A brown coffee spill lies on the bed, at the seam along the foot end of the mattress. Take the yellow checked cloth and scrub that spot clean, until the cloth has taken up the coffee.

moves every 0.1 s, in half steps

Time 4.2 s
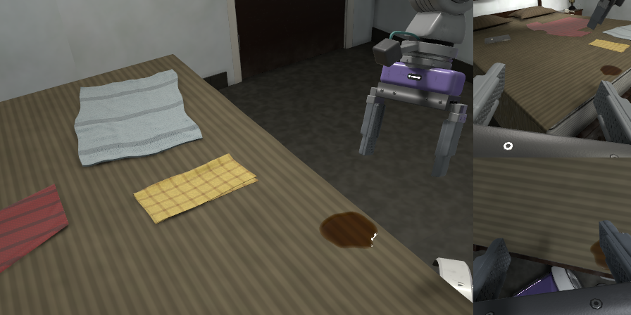C535 R547604386476590464426507567094e600494437 L647590323403507522523525594094e724523345

hold
R487502510500504500500
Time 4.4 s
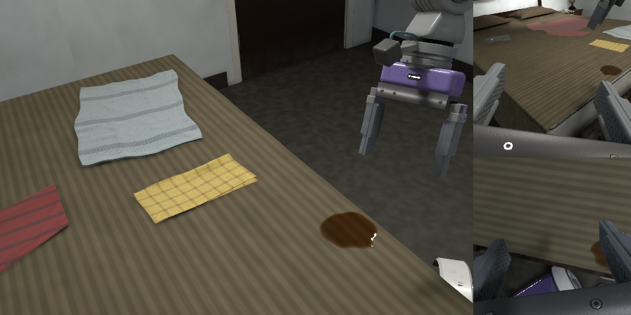C535 R547604386476590464426507567094e600494437 L647590323403507522523525594094e724523345

R469506526500508500500
R446512542501512502500
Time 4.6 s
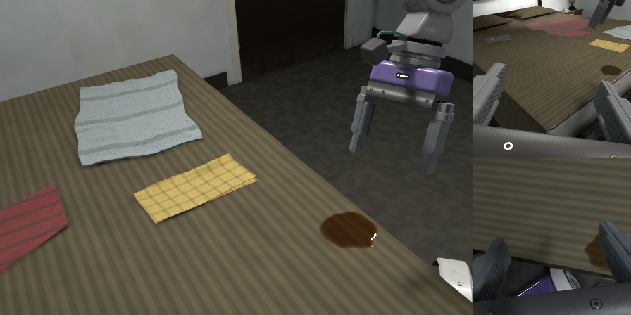C535 R542604389474590465429507570094e598494438 L647590323403507522523525594094e724523345

R429518556501518502500
R419520566501520502500
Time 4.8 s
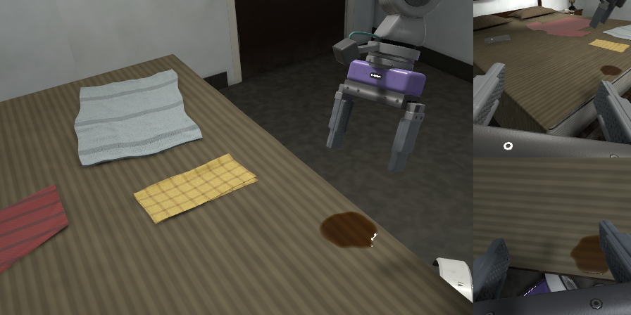C535 R534607396471590467434506575094e594496438 L647590323403507522523525594094e724523345

R417520567501520502500
R417520567501522502500
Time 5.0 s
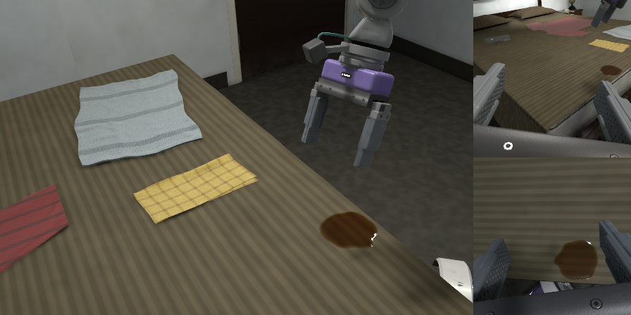C535 R524609403468590470440505580094e589498439 L647590323403507522523525594094e724523345

R417520567502522503500
R417522567502520503500
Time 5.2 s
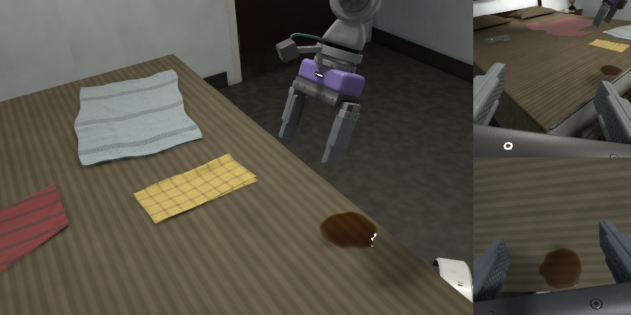C535 R515611411465590473446504584094e584500439 L647590323403507522523525594094e724523345

R419522566501520502500
R419522566501522502500
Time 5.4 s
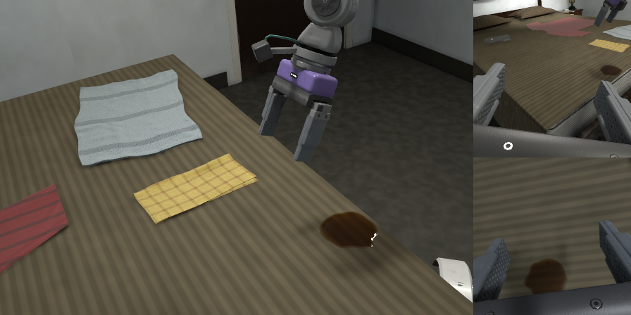C535 R506614418463590476453504588094e578504440 L647590323403507522523525594094e724523345

R419524566502522503500
R420526565502522503500
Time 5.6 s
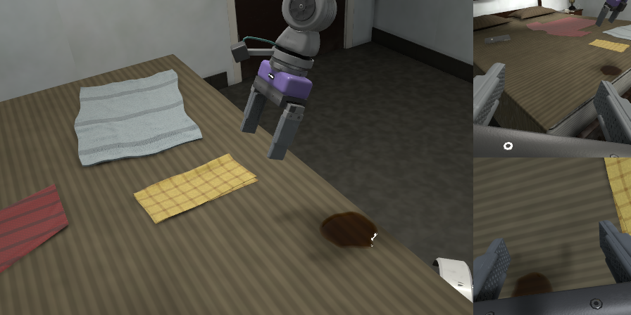C535 R497616425460590480461503592094e573508440 L647590323403507522523525594094e724523345

R420526565501522502500e450544510
R419528564501520502500e448548511
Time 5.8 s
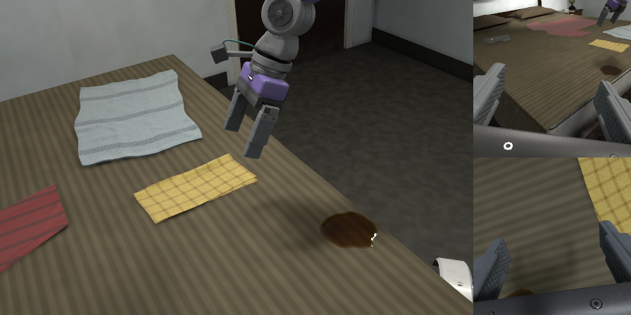C535 R488619433459590484468503595094e567512441 L647590323403507522523525594094e724523345

R419530564502520503500e449554508
R419534564502522503500e450558503
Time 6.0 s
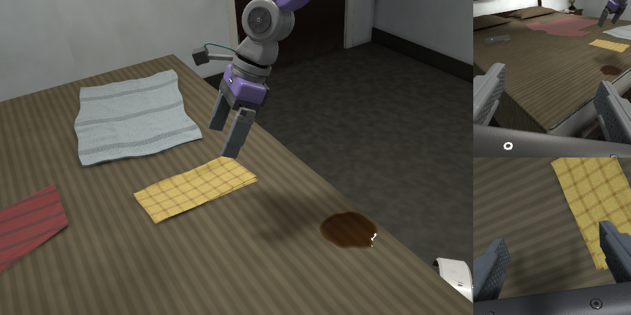C535 R479623440457589488476502597094e561518442 L647590323403507522523525594094e724523345

R421536563501522502500e450566503
R422542557501520502500e449572501
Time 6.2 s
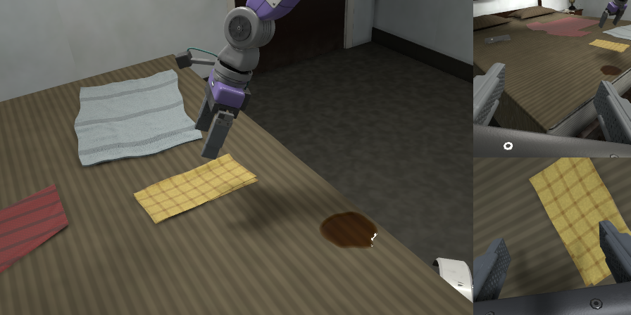C535 R471627446456589491484501599094e555526442 L647590323403507522523525594094e724523345

R427552557502522503500e449582501
R442552543502518503500
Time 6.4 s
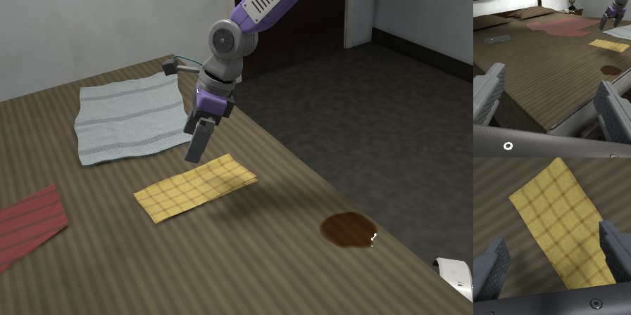C535 R463633452455589496491501600094e550535442 L647590323403507522523525594094e724523345

R462548526501514502500
R480532510501508502500
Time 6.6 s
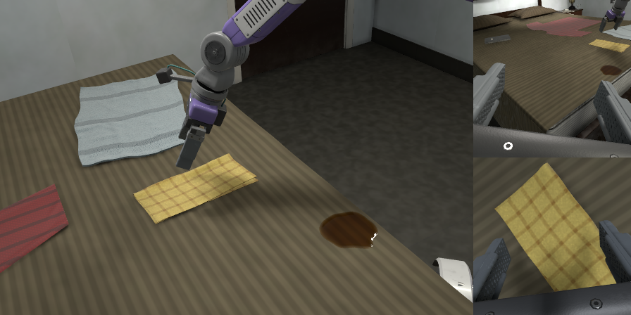C535 R460638455455589498496500600094e547542442 L647590323403507522523525594094e724523345

R494514501501504502500
hold
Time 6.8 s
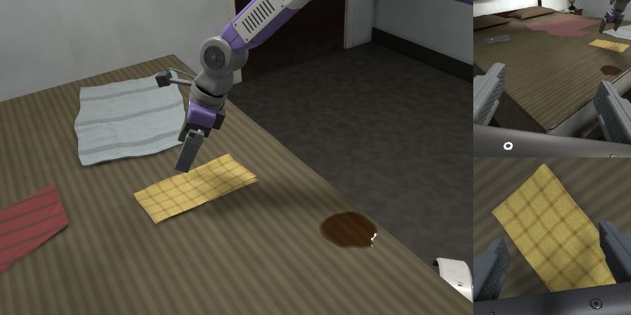C535 R459639455454589499497500600094e546544442 L647590323403507522523525594094e724523345

hold
R499504498500500500472
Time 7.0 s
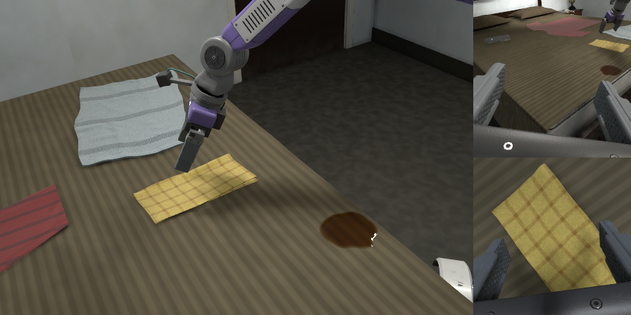C535 R459639455454589499497500600094e546543442 L647590323403507522523525594094e724523345

R498524504
R498546508
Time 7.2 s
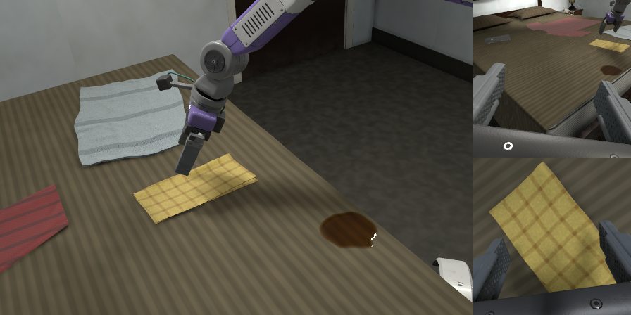C535 R459643455454589499497500600094e545545442 L647590323403507522523525594094e724523345

R499566510
R498572508499502503500
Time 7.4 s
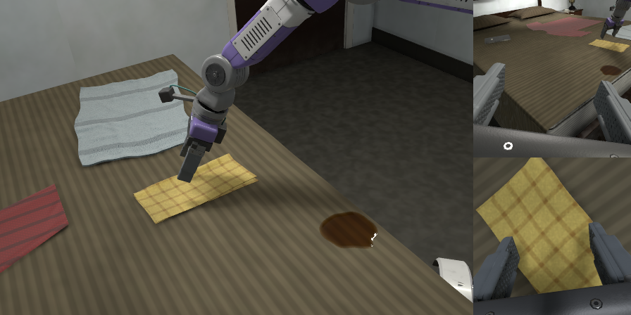C535 R459650456454589499497500600067e544550443 L647590323403507522523525594094e724523345

R499560506
R499538503
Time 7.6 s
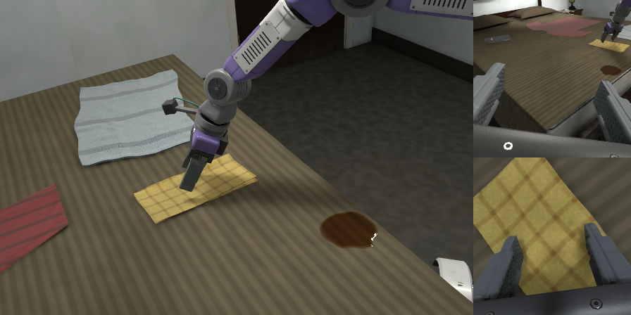C535 R459656457453588499498500600066e543556444 L647590323403507522523525594094e724523345

R500518500500500500500
hold
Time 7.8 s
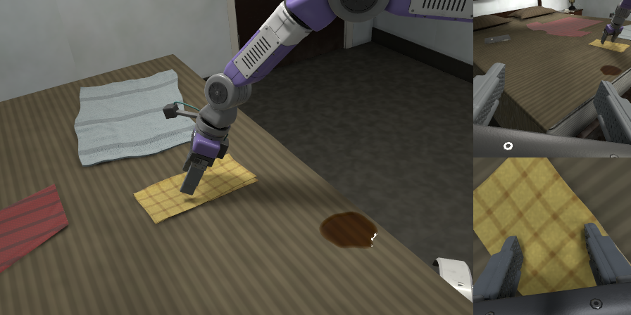C535 R459658457453589499498500600066e542558444 L647590323403507522523525594094e724523345

hold
hold
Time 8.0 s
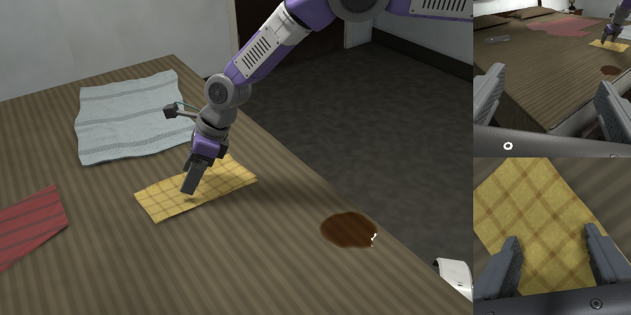C535 R459657457453589499498500600066e542558444 L647590323403507522523525594094e724523345

R500502500
R500506500
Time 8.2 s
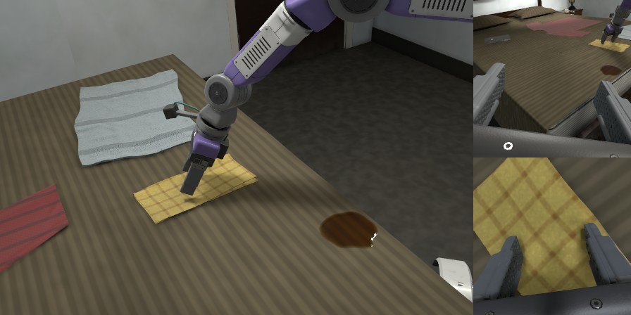C535 R459658457453589499498500600066e542558444 L647590323403507522523525594094e724523345

R500510500
R500512500
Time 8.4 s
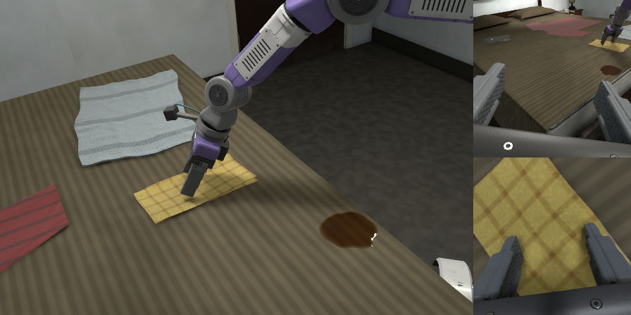C535 R459659457453589499498500600066e542559445 L647590323403507522523525594094e724523345

R500512500
R500512500
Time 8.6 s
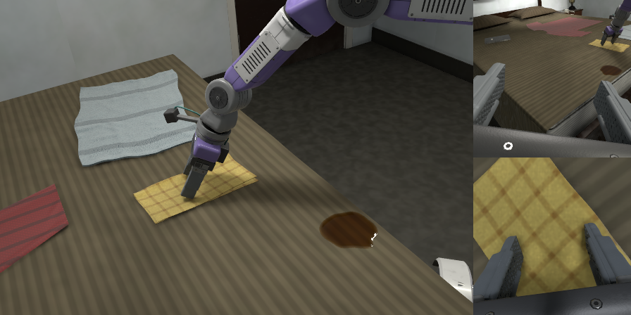C535 R459660457453588499498500600066e542560445 L647590323403507522523525594094e724523345

R500512500
R500500500
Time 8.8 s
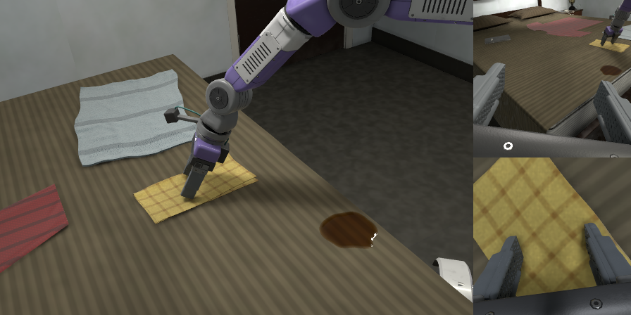C535 R459660457453588499498500600066e542560445 L647590323403507522523525594094e724523345

hold
hold
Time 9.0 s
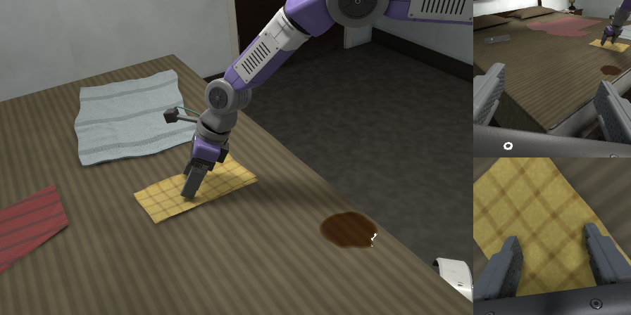C535 R459660457453589499498500600066e542560445 L647590323403507522523525594094e724523345

hold
hold
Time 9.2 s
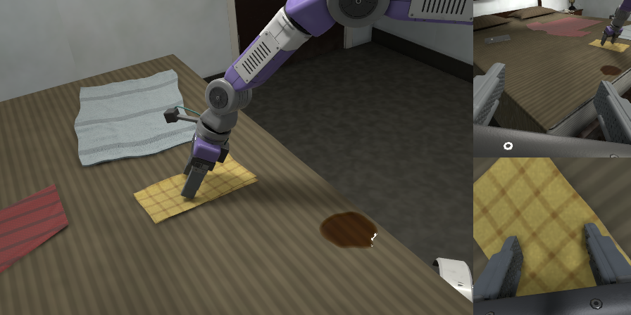C535 R459660457453588499498500600066e542560445 L647590323403507522523525594094e724523345

hold
R500504500500500500490
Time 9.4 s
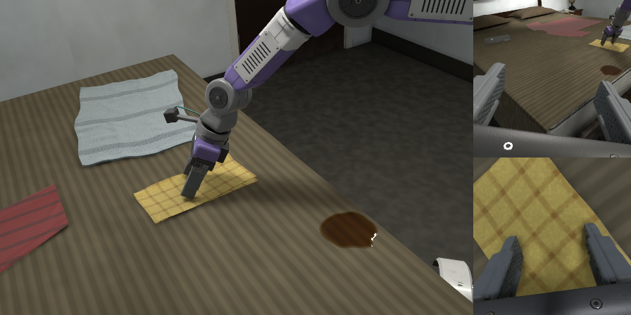C535 R459660457453588499498500600066e542560445 L647590323403507522523525594094e724523345

R500506500500500500490
R502506499500500500490
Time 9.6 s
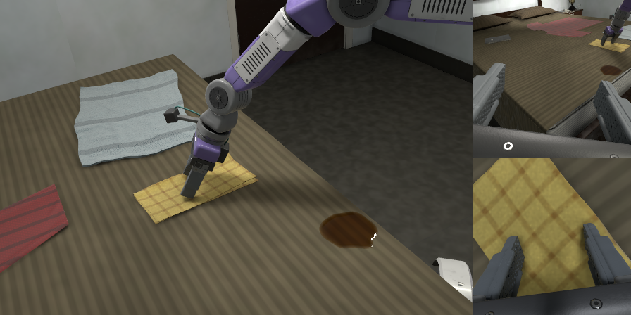C535 R459660457453588499498500600057e542560445 L647590323403507522523525594094e724523345

R500506500500500500490
R500506500499500498490
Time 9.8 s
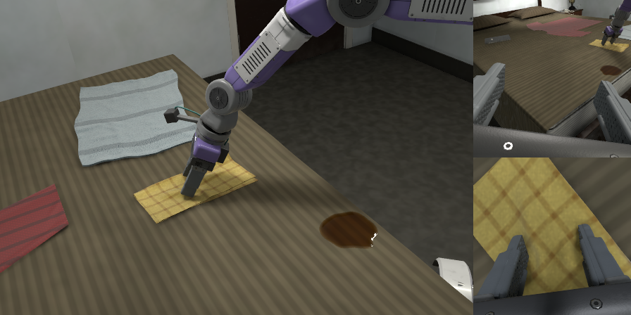C535 R458660457453588499498500600048e542560445 L647590323403507522523525594094e724523345

R502506499499500498490
R502506499500500500490
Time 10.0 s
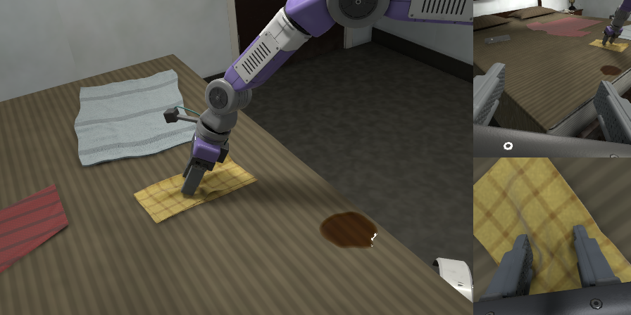C535 R458660457453588499498500600038e542560445 L647590323403507522523525594094e724523345

R502506499500500500490
R502506499501500497490
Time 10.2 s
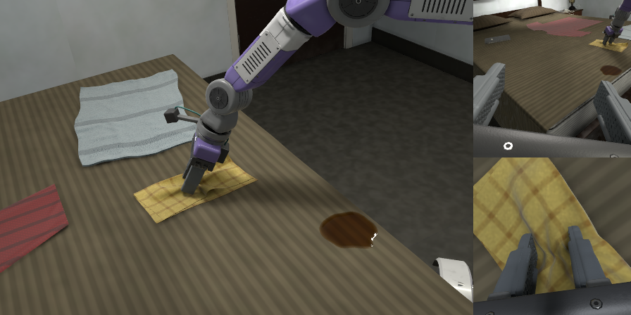C535 R459660457453588499498500600028e542560445 L647590323403507522523525594094e724523345

R502506499501500497490
R502506499500500500490
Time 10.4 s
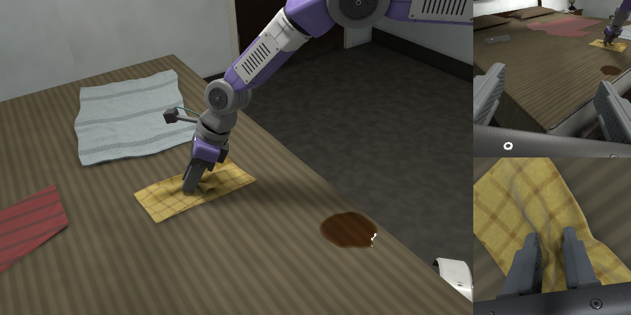C535 R459660457454589499498500600018e542560444 L647590323403507522523525594094e724523345

R501506502500500500490
R501506502500500500491
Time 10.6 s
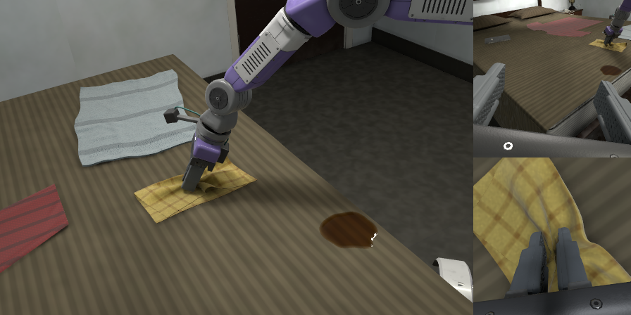C535 R458660457453588499498500600009e542560444 L647590323403507522523525594094e724523345

R500506500500500500492
R502506499
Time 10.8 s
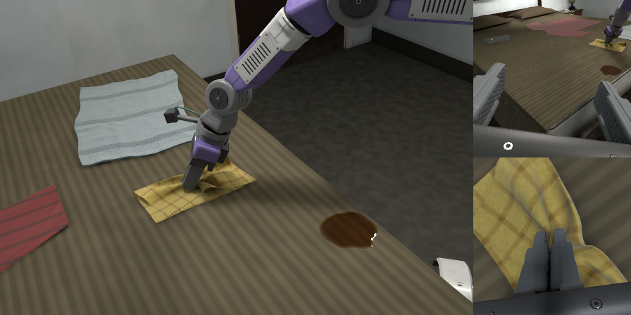C535 R458660457453588499498500600007e542560444 L647590323403507522523525594094e724523345

hold
R502498499499498498500
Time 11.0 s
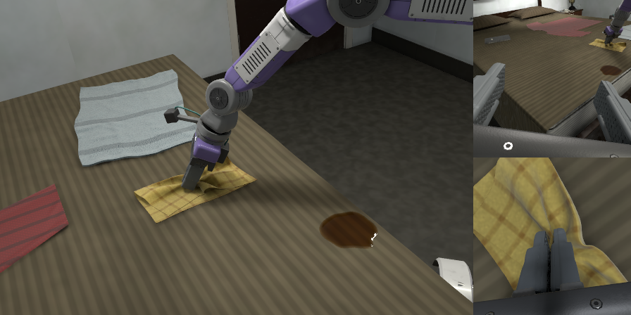C535 R459660457453588499498500600007e542560444 L647590323403507522523525594094e724523345

R506478499501496497500
R517452494501494497500
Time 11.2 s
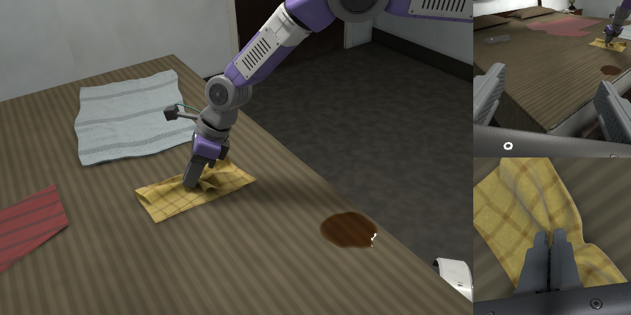C535 R460657456454589498496500600006e542558445 L647590323403507522523525594094e724523345

R538428486501490497500
R560424480501488497500
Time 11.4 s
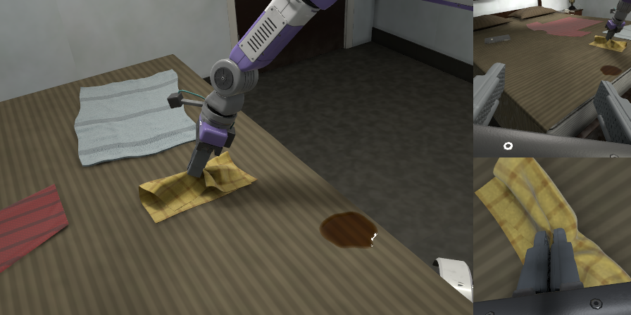C535 R465648455455589497492500600006e544549445 L647590323403507522523525594094e724523345

R578436474501486497500
R589450469501486497500
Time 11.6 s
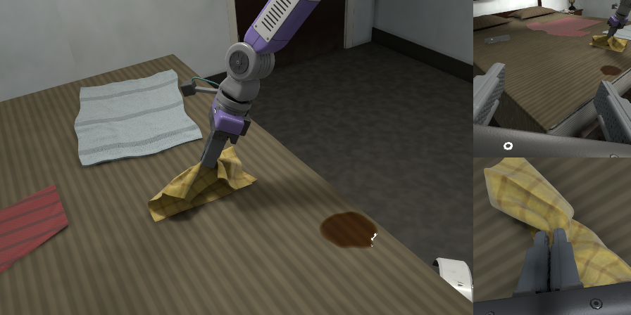C535 R474642451456589494486499599006e549537446 L647590323403507522523525594094e724523345

R596462465500486496500
R598474461500486496500
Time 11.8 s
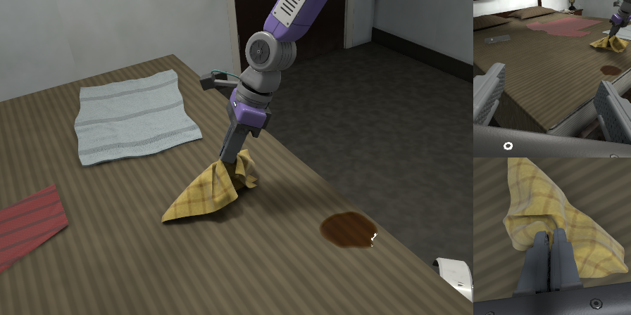C535 R484638447457590492481500598006e555528448 L647590323403507522523525594094e724523345

R598484461501486497500
R600492460501488497500
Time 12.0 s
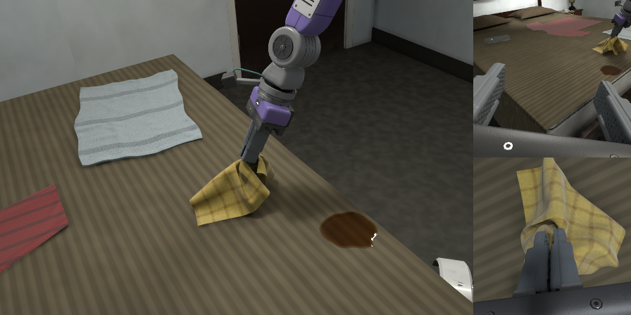C535 R495637443458590490476499597006e560522450 L647590323403507522523525594094e724523345

R600500457501488494500
R599506455501486494500
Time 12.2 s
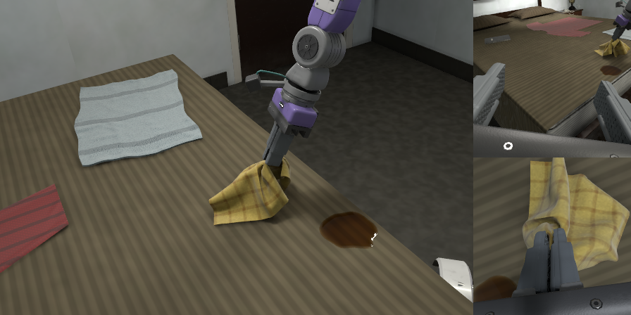C535 R506637438460591489472499596006e564518453 L647590323403507522523525594094e724523345

R596512453501486497500e523486521
R595518451501486497500
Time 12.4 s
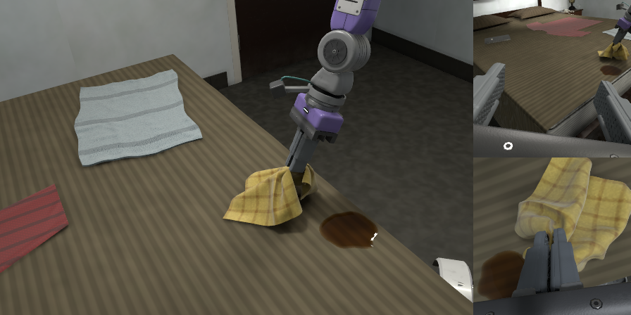C535 R517638433461591487467499594006e567517455 L647590323403507522523525594094e724523345

R592526448500486496500
R587536447500488496500
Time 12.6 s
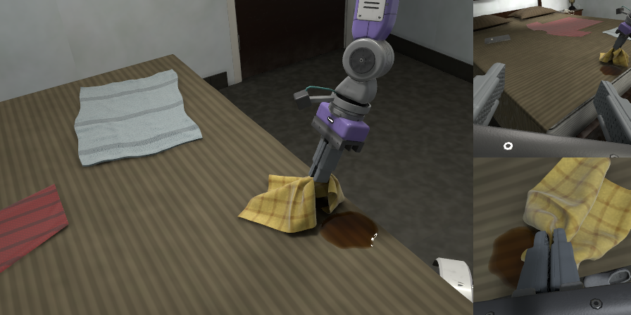C535 R527641427463592486462499592006e567517456 L647590323403507522523525594094e724523345

R579546445500488496500
R572554442500486496500
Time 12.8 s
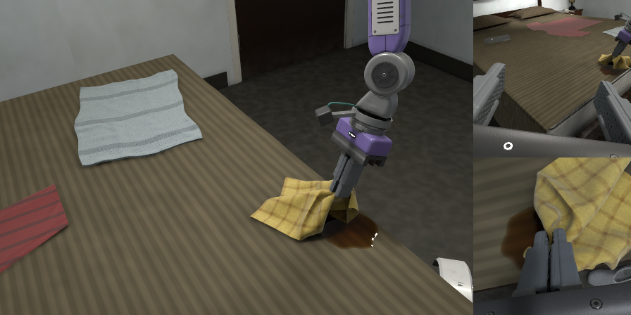C535 R535647421465592484457500591006e563521458 L647590323403507522523525594094e724523345

R559566440501486497500
R543566448501488497500
